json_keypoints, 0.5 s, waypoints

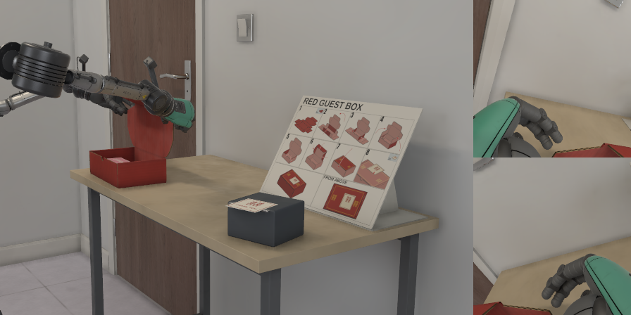R 617 -173 936, 15 85 -50, 99 -17 0, 23, tips 15 28 124, 24 67 125, 6 65 125, -10 40 66, -21 39 60. L 615 161 935, 16 -86 -49, -98 -18 -1, 22, tips 15 -29 125, 23 -65 125, 6 -66 125, -10 -40 66, -22 -39 59. Base. Camera -123 -1704 1146, 52 84 -18, 85 -52 1
{"right": {"points": [599.0, -275.6, 996.5, 596.0, -169.8, 936.0, 638.1, -177.2, 936.1], "thumb": [15.0, 28.2, 124.3], "index": [24.1, 66.6, 124.9], "middle": [6.4, 65.2, 125.2], "ring": [-10.0, 40.3, 65.9], "little": [-21.1, 39.0, 59.7]}, "left": {"points": [596.0, 264.0, 993.5, 594.6, 157.4, 934.5, 635.8, 165.0, 934.8], "thumb": [15.0, -28.9, 124.6], "index": [23.3, -65.3, 125.3], "middle": [6.1, -66.2, 124.9], "ring": [-9.8, -40.3, 66.0], "little": [-21.6, -39.2, 59.4]}, "base": [0.0, 0.0, 0.000]}

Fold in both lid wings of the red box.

{"right": {"points": [601.1, -257.7, 986.1, 606.0, -153.3, 925.6, 633.1, -158.1, 925.7], "thumb": [15.1, 35.7, 124.3], "index": [24.2, 59.2, 125.0], "middle": [6.4, 55.5, 125.3], "ring": [-10.1, 40.5, 65.7], "little": [-21.6, 39.3, 59.6]}, "left": {"points": [597.9, 245.9, 983.3, 605.1, 140.9, 924.4, 629.6, 145.4, 924.6], "thumb": [15.1, -38.0, 124.6], "index": [23.3, -55.6, 125.4], "middle": [6.1, -58.4, 125.0], "ring": [-9.8, -40.3, 65.7], "little": [-21.3, -39.0, 58.8]}}
